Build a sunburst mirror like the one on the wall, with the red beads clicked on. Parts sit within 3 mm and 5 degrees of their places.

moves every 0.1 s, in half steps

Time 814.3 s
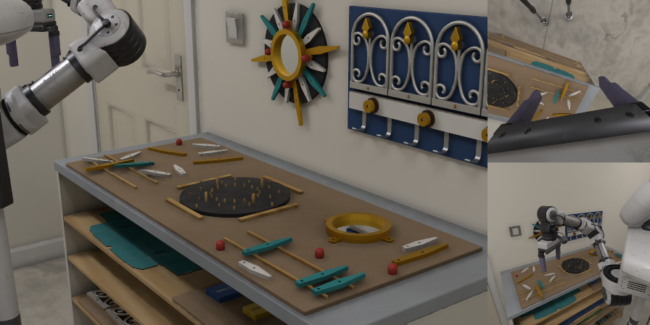C517 R378573673501600500409500542110e436551614

hold
B501500497
B503500488
B505501476
B507501464
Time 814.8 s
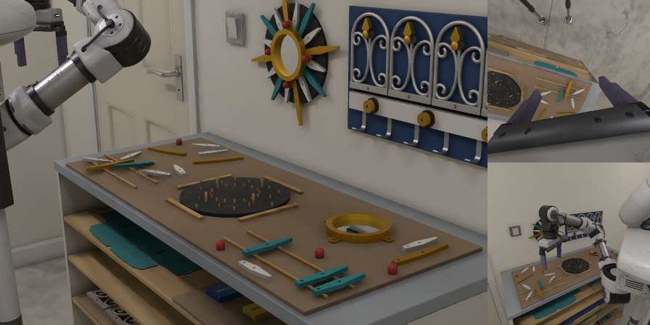C517 R384573672501600500411500546110e439551612

B510501454
B512501444
B514502436
B515502430
B516501426
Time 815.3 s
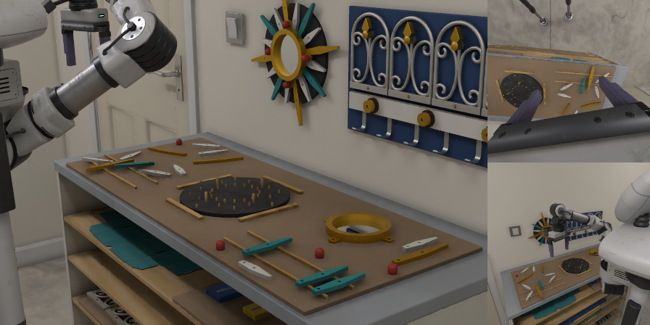C517 R413573665501600500423500564110e453551595

B517501423
B517501422
B517502423
B516502427
B515501432
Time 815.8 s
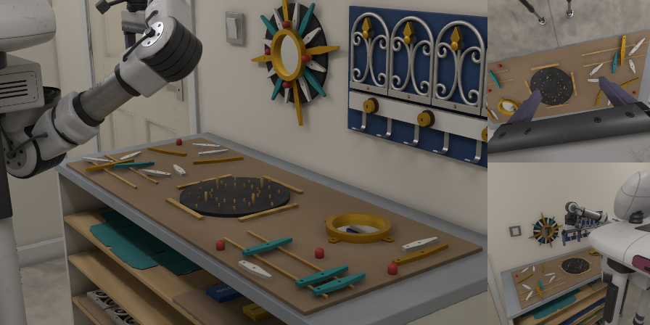C517 R447573647501600500444500583110e466551569

B513501440
B511501448
B509501458
B506501469
B504500481
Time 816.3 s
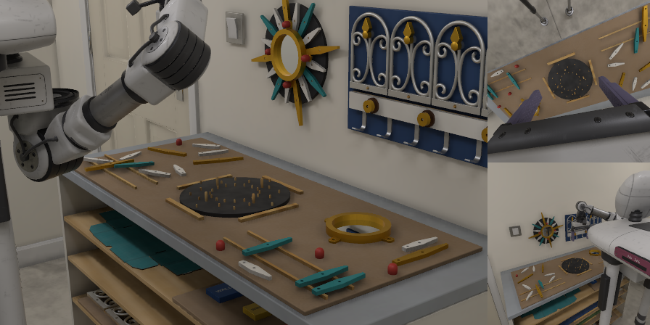C517 R464574633500600500458500591110e470551551

hold
hold
hold
hold
hold
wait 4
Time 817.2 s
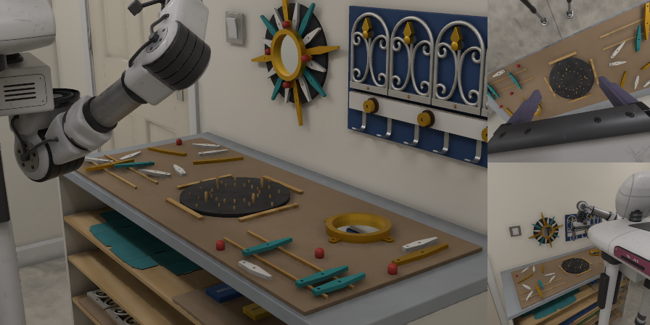C517 R465573632501600500459500591110e470551550

R490498513500500500460
R478498530500498500460
R461500553500498500460e515486555
R446502572500496500500e529492583
R437506584500496500460e537500604
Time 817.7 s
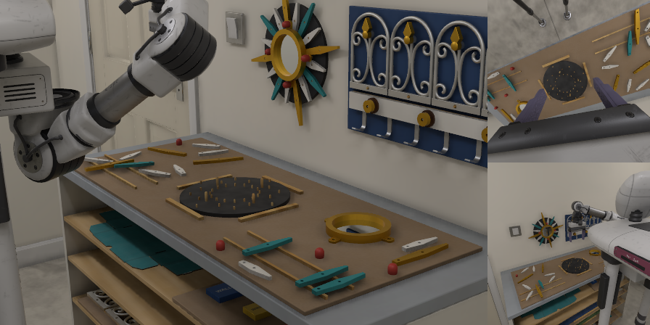C517 R459573640501600500458501591090e474548560

R435510587500496500460e537508615
R435516587502496501460e529512618
R435520587502494501471e521516621
R436526585500494500500e510514616
R436532585e505522616
